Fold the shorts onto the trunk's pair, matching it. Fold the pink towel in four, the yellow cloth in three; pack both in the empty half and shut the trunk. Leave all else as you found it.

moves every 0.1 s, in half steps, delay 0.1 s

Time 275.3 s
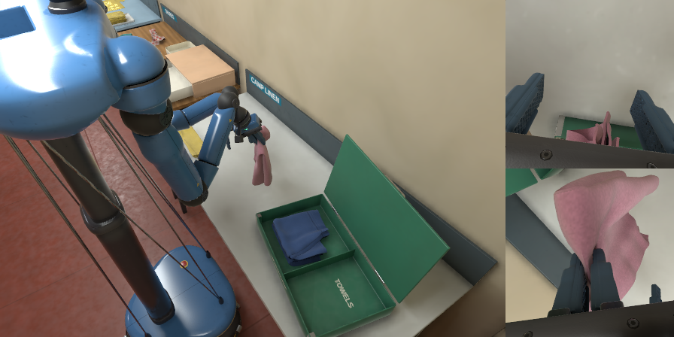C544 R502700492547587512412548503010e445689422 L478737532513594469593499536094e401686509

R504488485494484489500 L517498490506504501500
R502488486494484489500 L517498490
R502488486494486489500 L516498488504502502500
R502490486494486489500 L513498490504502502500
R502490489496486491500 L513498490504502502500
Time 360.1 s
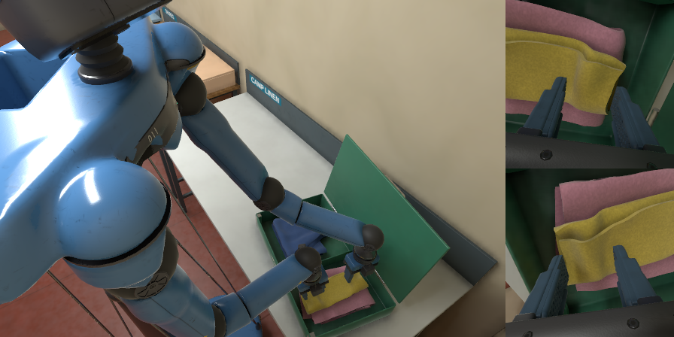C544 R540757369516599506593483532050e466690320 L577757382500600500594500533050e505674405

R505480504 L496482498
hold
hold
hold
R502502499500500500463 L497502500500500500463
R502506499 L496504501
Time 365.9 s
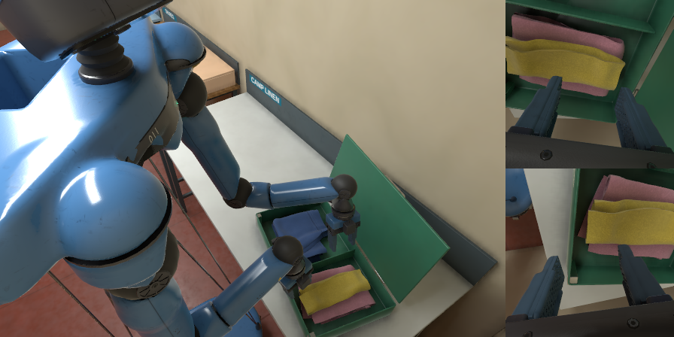C544 R526732362518598506576482562059e453691311 L564730397509597476594500533059e480687419

R476490485495478496500 L460478550488500497500
R483492488496480498500 L464484545489500498500
R486496488496482498500 L467488540490500497500
R487498490499484498500 L471492537492500496500
R487498492499486498500 L475496534493500498500
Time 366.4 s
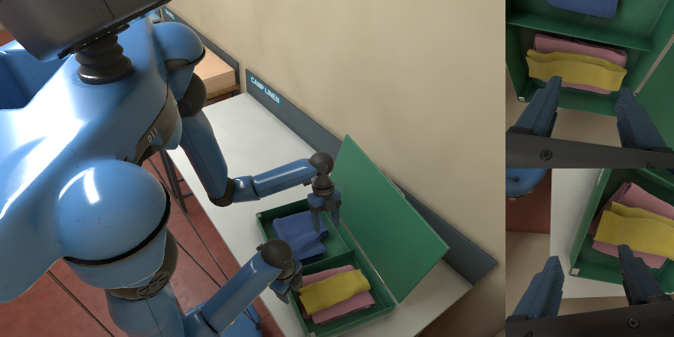C544 R520729358520598506559483579059e446690306 L552724411513592464594500533059e467690423

R492500496497492500500 L484498519
L495500506
R500500500500500500500 L500500500500500500500
hold
L500500500
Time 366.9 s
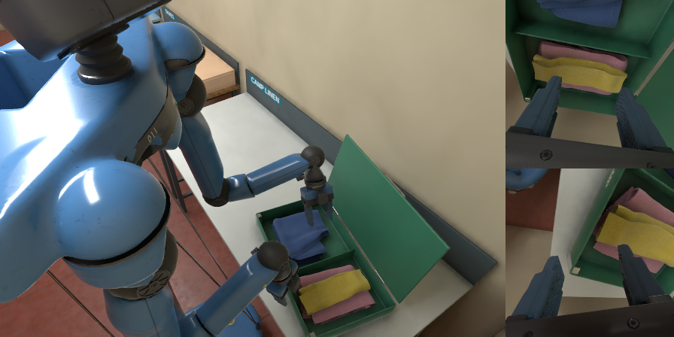C544 R518729357520598507555483582059e445690305 L549723415514591462594500533059e465690423

B498503500
B494509500
R498498501 B491516500
B488521500
B484526500
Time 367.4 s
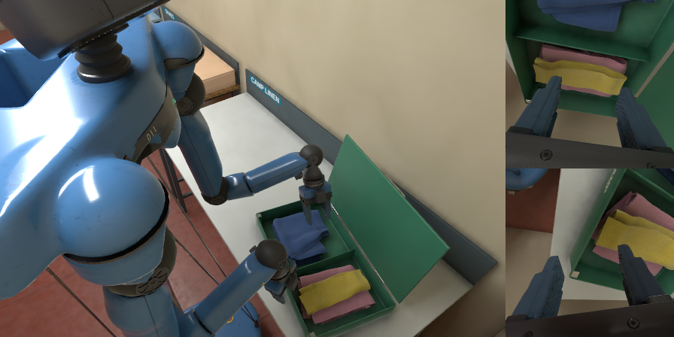C544 R516729360520598507555483582059e443690309 L547723417514592462594500533059e463690427

B481531500
B479535499
B478537499
B477539500
B476540500
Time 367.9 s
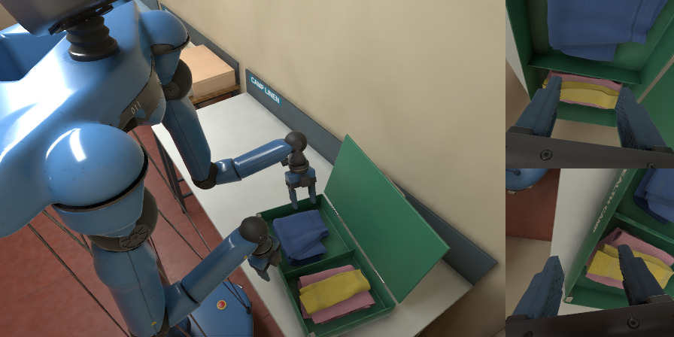C544 R504729380520598507555483582059e430690330 L535723438514591462594500533059e450690448

B476540499
B477539499
L500500500 B478537500
B479534500
B482530500
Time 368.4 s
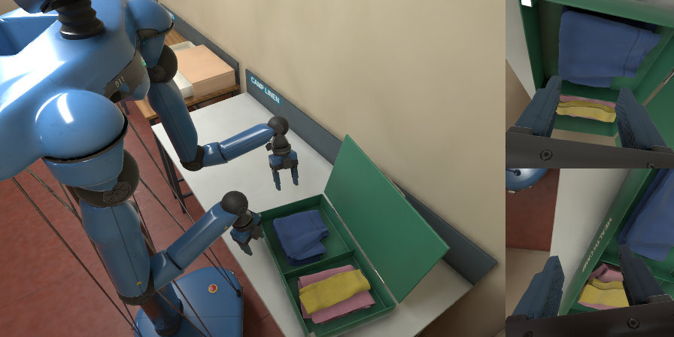C544 R492729400520598506555483582059e419690348 L523723457514591462594500533059e439690466

B485526500
B488520500
B491514500
B495508500
hold
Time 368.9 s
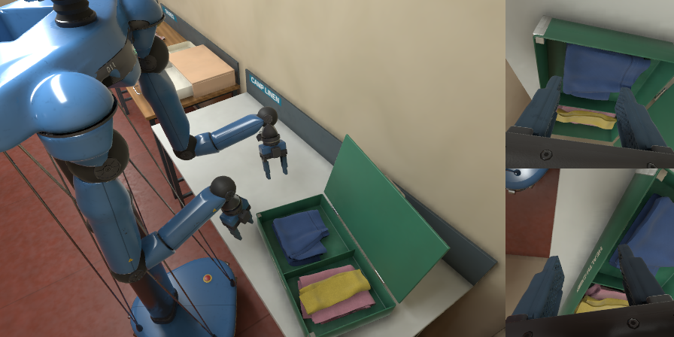C544 R484729413520598506555483582059e411690361 L515723471514591462594500533059e431690478

hold
hold
R502508499e500508500 L502508499e500508500
R498522501e500522500 L498522501e500522500
R497536502e500536500 L497536502e500536500
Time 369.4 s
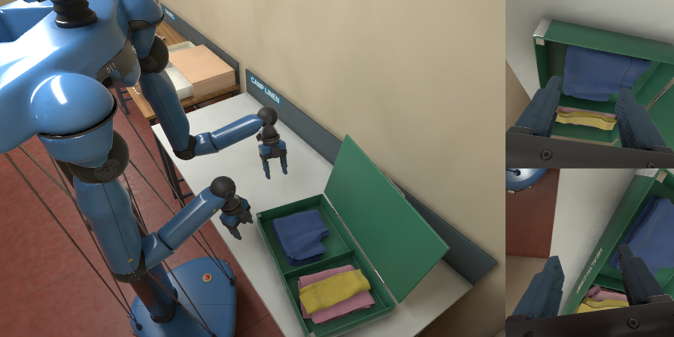C544 R484729412520598507555483582059e411690361 L516724470514591462594500533059e431691479

R498546501e499542498 L498546501e497542500
R500552500e499542498 L500552500e497542500
R502548499e500540500 L502548499e497542500
R502536499e500540500 L502536499e500540500
R500522500e502540503 L500522500e503538500
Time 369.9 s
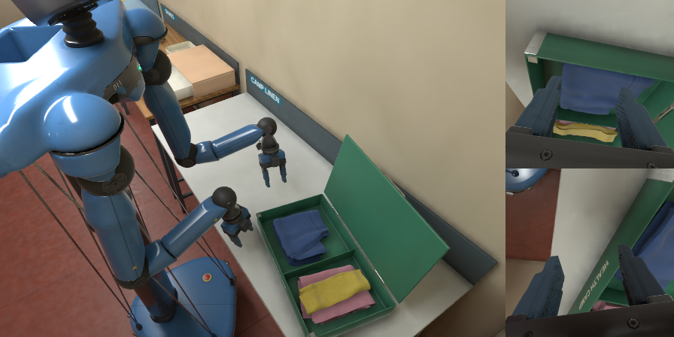C544 R484742413520598507555483582059e411701361 L515737471514591462594500533059e431702479

hold
hold
hold
hold
hold
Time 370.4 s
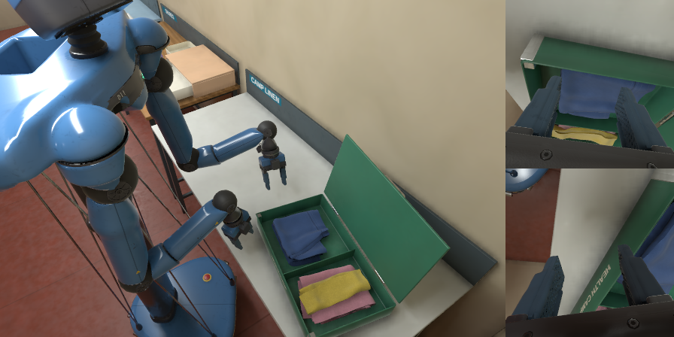C544 R484745413520598507555483582059e411706361 L515739471514591462594500533059e431706479

L502496503497494502500
L506492505495488506500
L506492505493484508500
L506492505493484508500
L506490505493484508500
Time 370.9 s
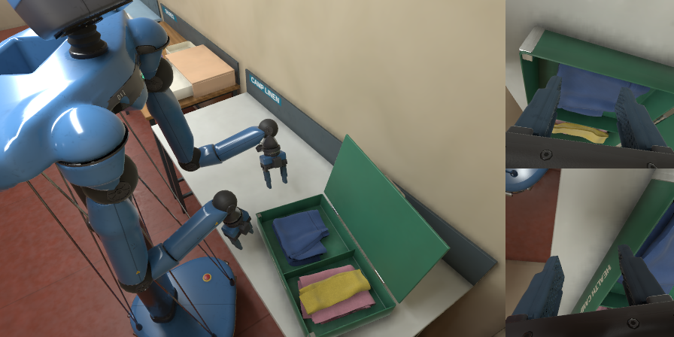C544 R484745413520598507555483582059e411706361 L516738472513590459591505542059e433706480

L509490506492484509500
L509490506492484509500
L508490507493484508500
L508490507493484508500
L509490506492484509500
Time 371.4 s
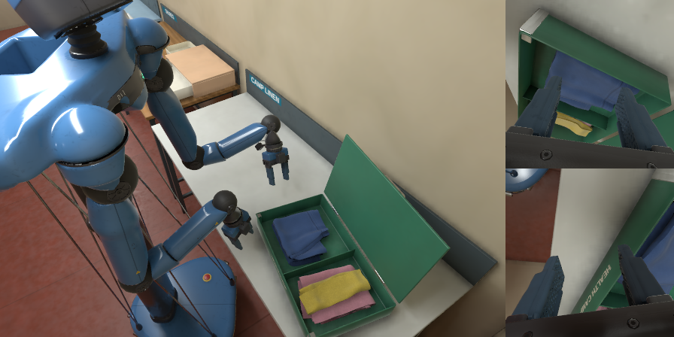C544 R484745413520598507555483582059e411706361 L519735473513588455582515554059e436706481

L510488507492482509500
L510488507492480509500
L510488507490480510500
L510488507490480510500
L513488508491480512500
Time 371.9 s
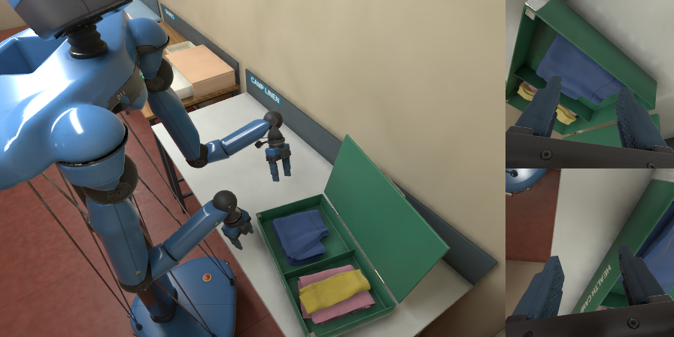C544 R484745413520598507555483582059e411706361 L522732475514585449568529568059e440705483

L514486509491478512500
L514486509490478510500
L514486509490478510500
L514484509490476513500
L514484509488476514500
